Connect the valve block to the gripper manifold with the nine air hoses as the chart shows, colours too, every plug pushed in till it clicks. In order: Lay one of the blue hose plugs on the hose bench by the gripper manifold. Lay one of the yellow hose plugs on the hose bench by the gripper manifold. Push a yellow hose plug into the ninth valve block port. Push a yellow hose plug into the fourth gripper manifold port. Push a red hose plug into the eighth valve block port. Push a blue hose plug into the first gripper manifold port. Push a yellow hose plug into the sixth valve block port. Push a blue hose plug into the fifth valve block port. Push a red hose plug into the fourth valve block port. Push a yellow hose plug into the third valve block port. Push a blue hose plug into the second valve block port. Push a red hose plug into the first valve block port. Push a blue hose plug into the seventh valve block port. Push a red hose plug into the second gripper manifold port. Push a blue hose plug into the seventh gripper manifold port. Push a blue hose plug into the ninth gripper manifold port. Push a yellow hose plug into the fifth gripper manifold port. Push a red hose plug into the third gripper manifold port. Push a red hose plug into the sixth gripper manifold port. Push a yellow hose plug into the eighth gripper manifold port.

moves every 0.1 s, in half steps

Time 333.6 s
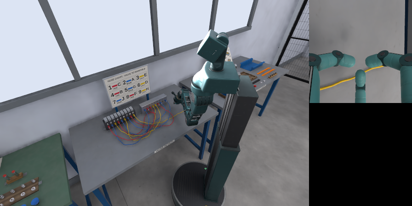C538 R551742555528582550596472491020t500481637i516509636m484509637e557712462

R558504504498536500500
R558504504500536500500
R560504504500536500500
R560508506500534500500
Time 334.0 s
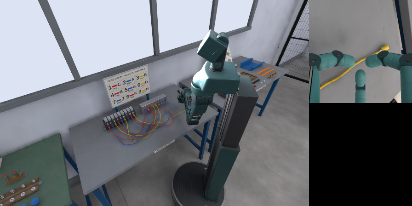C538 R564743555540583539590472466020t500481637i516509636m484509637e559711464

R560514506498532500500
R554522506498528500500
R547528509500522500500
R535530509500514500500
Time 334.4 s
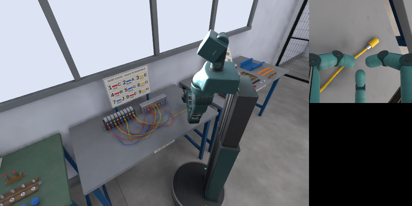C538 R575746556547583530582472449020t500481637i516509636m484509637e561710467

R522526508500506500500
R510514503502502500500
R502504500
hold
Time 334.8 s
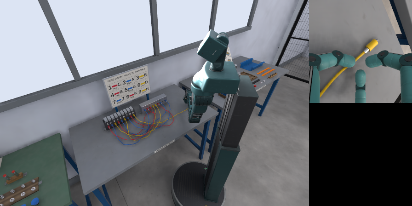C538 R580751558548583528579473445020t500481637i516509636m484509637e562710467

hold
R508502505
R517504509500498500500
R523508514
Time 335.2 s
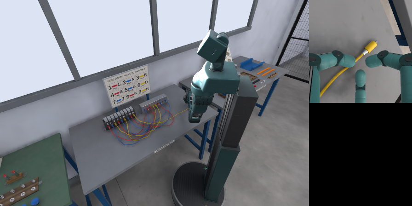C538 R581751559548583528579472446020t500481637i516509636m484509637e563709468

R523510514500498500500
R521512512
R519516509
R513516509500498500500
